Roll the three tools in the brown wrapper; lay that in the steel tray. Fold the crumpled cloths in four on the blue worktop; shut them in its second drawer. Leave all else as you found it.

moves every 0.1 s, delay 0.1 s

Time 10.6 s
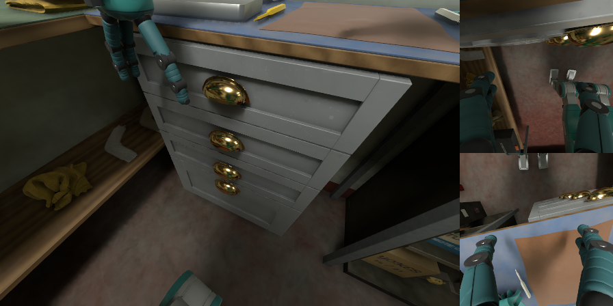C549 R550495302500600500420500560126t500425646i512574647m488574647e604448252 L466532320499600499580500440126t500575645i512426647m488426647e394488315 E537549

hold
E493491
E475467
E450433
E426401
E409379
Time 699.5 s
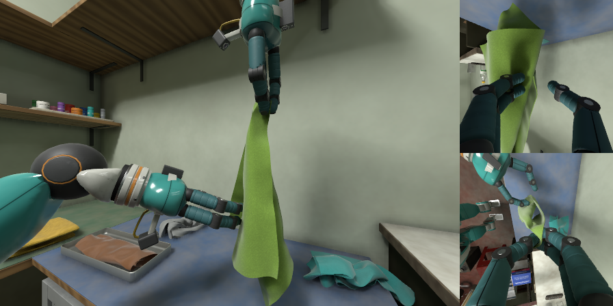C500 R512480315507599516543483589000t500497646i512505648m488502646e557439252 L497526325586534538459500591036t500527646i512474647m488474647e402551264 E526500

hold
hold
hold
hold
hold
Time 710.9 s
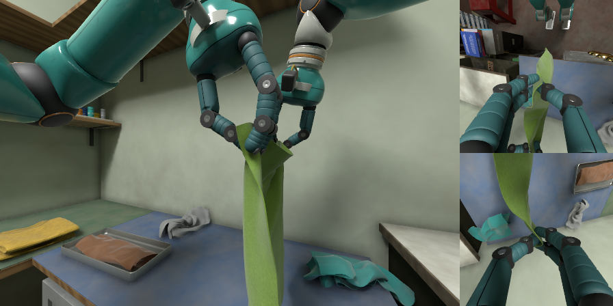C500 R524496334482593532415469541000t500497645i512505647m488502646e575459254 L503497292528595487414531541000t500505645i512497647m488497647e424478314 E526500

R500500500
hold
hold
hold
hold
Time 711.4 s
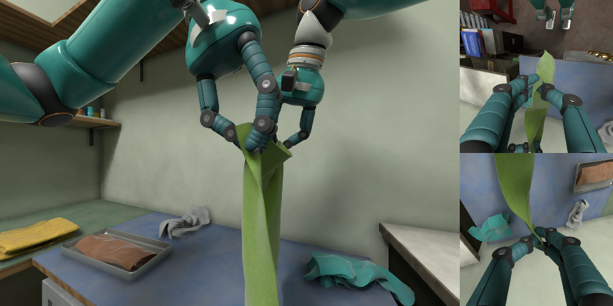C500 R524496334482593532415469541000t500497645i512505647m488502646e575459254 L503497292528595487414531541000t500505645i512497647m488497647e423478314 E526500

hold
hold
hold
hold
hold
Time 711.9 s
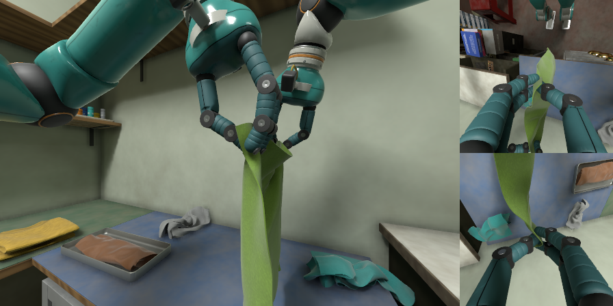C500 R524496334482593532415469542000t500497645i512505647m488502646e575459254 L503497292528595487414531541000t500505645i512497647m488497647e423478314 E526500

hold
hold
hold
hold
hold
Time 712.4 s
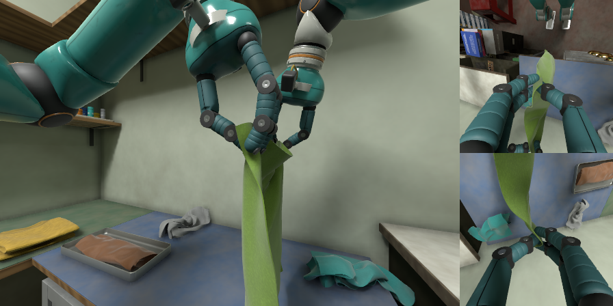C500 R524496334482593532415469541000t500497645i512505647m488502646e575459254 L503497292528595487414531541000t500505645i512497647m488497647e423478314 E526500

hold
hold
hold
hold
hold
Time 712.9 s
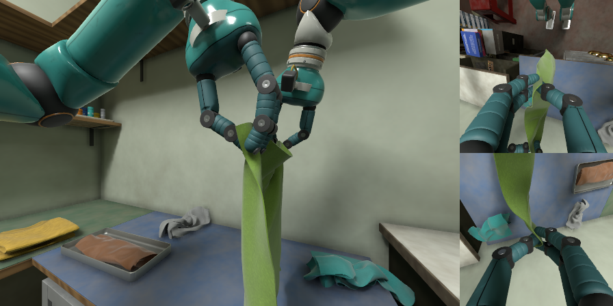C500 R524496334482593532415469541000t500497645i512505647m488502646e575459254 L503497292528595487414531541000t500505645i512497647m488497647e423478314 E526500

hold
hold
hold
hold
hold
hold
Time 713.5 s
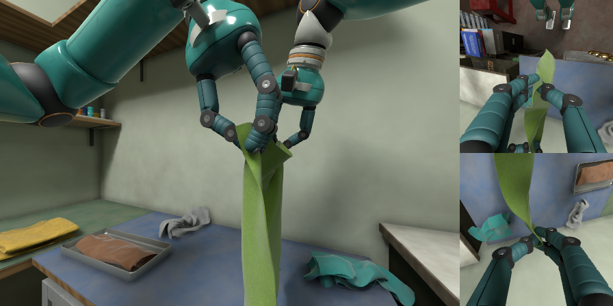C500 R524496334482593532415469541000t500497645i512505647m488502646e575459254 L503497292528595487414531541000t500505645i512497647m488497647e423478314 E526500

hold
hold
hold
hold
hold
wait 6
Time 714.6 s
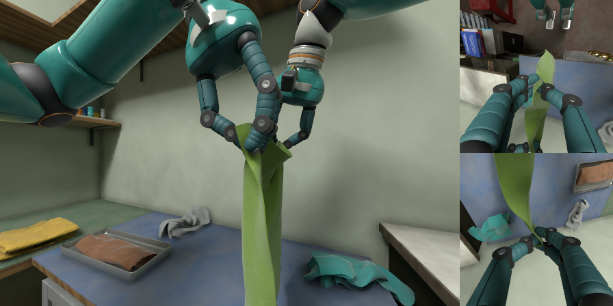C500 R524496334482593532415469541000t500497645i512505647m488502646e575459254 L503497292528595487414531541000t500505645i512497647m488497647e423478314 E526500

hold
hold
hold
hold
hold
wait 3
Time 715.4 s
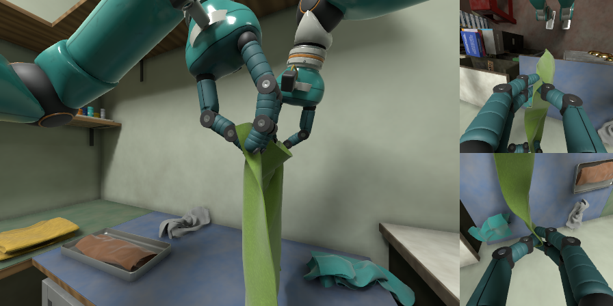C500 R524496334482593532415469542000t500497645i512505647m488502646e575459254 L503497292528595487414531541000t500505645i512497647m488497647e423478314 E526500

hold
hold
hold
hold
hold
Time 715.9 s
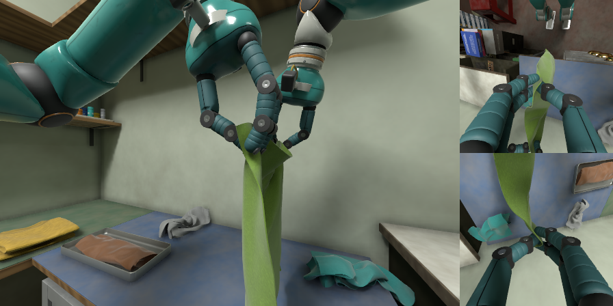C500 R524496334482593532415469541000t500497645i512505647m488502646e575459254 L503497292528595487414531541000t500505645i512497647m488497647e423478314 E526500

R501500502
R502500504
R503500505
R503500506
R503500506
R502500505
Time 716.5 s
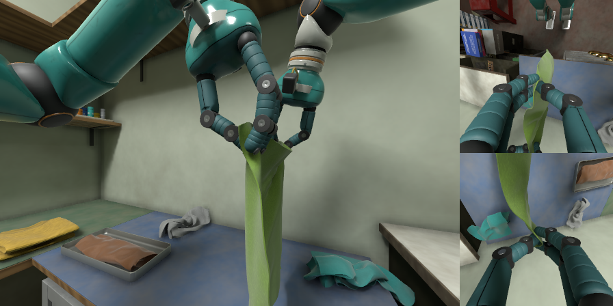C500 R525496336481593532415469541000t500497645i512505647m488502646e573459255 L503497292528595487414531541000t500505645i512497647m488497647e423478314 E526500

hold
hold
hold
hold
hold
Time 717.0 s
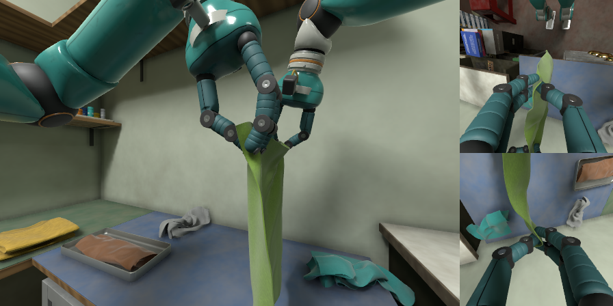C500 R525496337482593532415469541000t500497645i512505647m488502646e572459255 L503497292528595487414531541000t500505645i512497647m488497647e423478314 E526500

E499502
E488519
E469547
E449576
E440590
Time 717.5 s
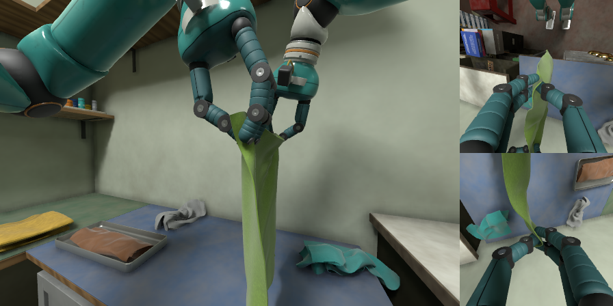C502 R525496338481593532414469540000t500497645i512505647m488502646e573458257 L503496292528595488413531539000t500505645i512497647m488497647e423477313 E522506

E445582
E464555
hold
hold
hold
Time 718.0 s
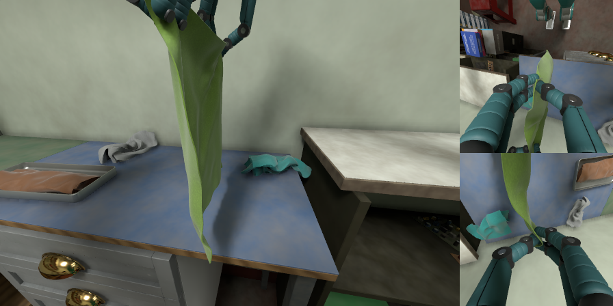C525 R497487340473593525406469515000t500497645i512505647m488502646e566450276 L489488291531595496406531515000t500505645i512496647m488497647e406468288 E509526

hold
hold
hold
hold
hold
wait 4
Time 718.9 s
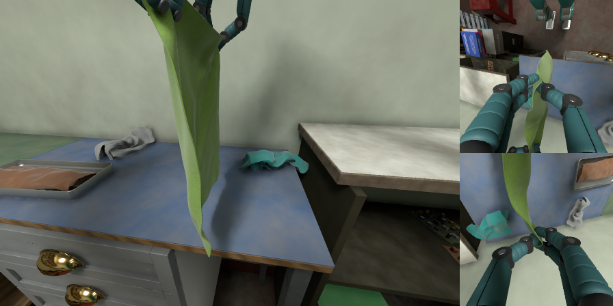C526 R492485337473593525406469513000t500497645i512505647m488502646e562448274 L485486287531595496406531513000t500504645i512496647m488497647e402466284 E509526

hold
hold
hold
hold
hold
hold
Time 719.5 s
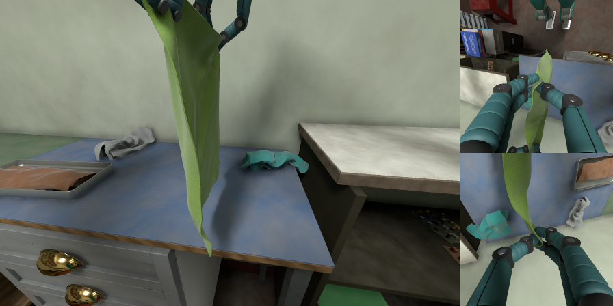C526 R492485337473593525406469513000t500497645i512505647m488502646e562448274 L485486287531595496406531513000t500504645i512496647m488497647e402466284 E509526

hold
hold
hold
hold
hold
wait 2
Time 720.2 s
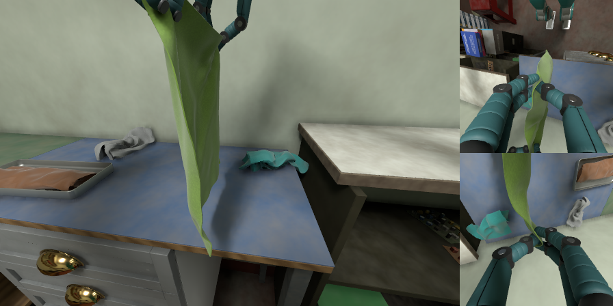C526 R492485337473593525406469513000t500497645i512505647m488502646e562448274 L485486287531595496406531513000t500504645i512497647m488497647e402466284 E509526

hold
hold
hold
hold
hold
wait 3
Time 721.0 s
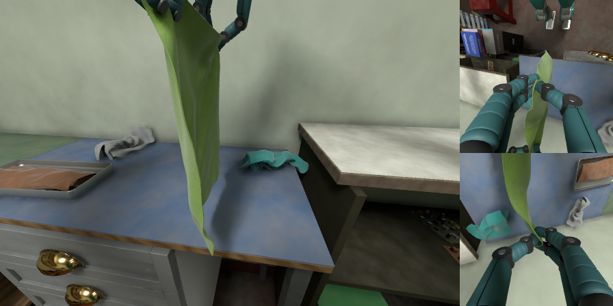C526 R492485337473593525406469513000t500497645i512505647m488502646e562448274 L485486287531595496406531513000t500505645i512497647m488497647e402466284 E509526

hold
hold
hold
hold
hold
hold
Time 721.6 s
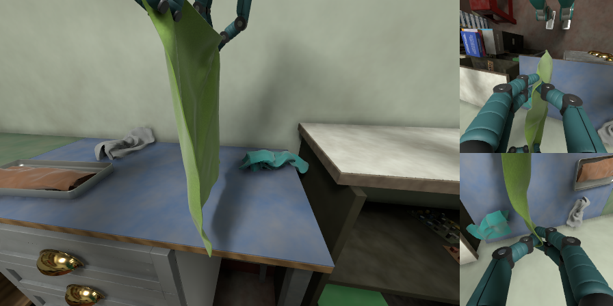C526 R492485337473593525406469513000t500497645i512505647m488502646e562448274 L485486287531595496406531513000t500505645i512497647m488497647e402466284 E509526

hold
hold
hold
hold
hold
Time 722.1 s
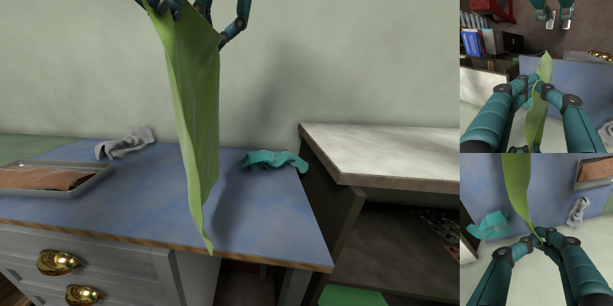C526 R492485337473593525406469513000t500497645i512505647m488502646e562448274 L485486287531595496406531513000t500505645i512497647m488497647e402466284 E509526

hold
hold
hold
hold
hold
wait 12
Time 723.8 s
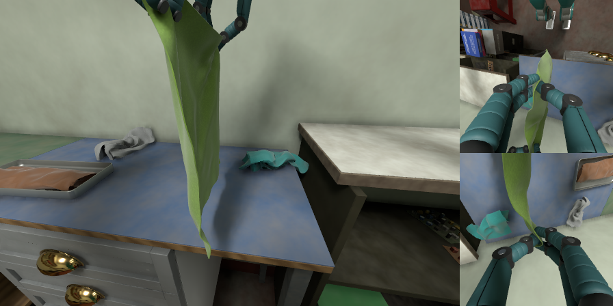C526 R492485337473593525406469513000t500497645i512505647m488502646e562448274 L485486287531595496406531513000t500504645i512497647m488497647e402466284 E509526

hold
hold
hold
hold
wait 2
R505500500500500499500 L506501499
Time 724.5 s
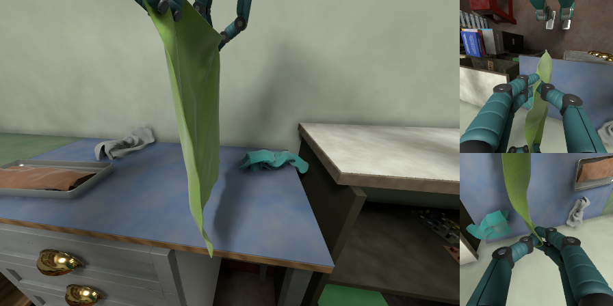C526 R492485337473593525406469513000t500497645i512505647m488502646e562448274 L485486287531595496406531513000t500504645i512497647m488497647e402466284 E509526

R511501499 L512502498
R519503497499500498500 L519503497
R525503496499500498500 L524505496
R526503495500499498500e522498495 L526505495
R526504495500499497500e522497495 L527505495
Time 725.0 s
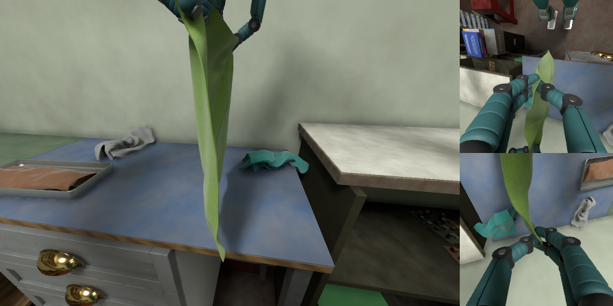C526 R501486336475594525405471513000t500498645i512505647m488502646e571448273 L494487286530595496406531513000t500505645i512497647m488497647e411466288 E509526

R526504495499500497500 L527505495500500500500
R527506496 L526507495
R527502496499500498500 L526504496
R527503495499500497500 L527505495
R526504495500500497500 L527505495
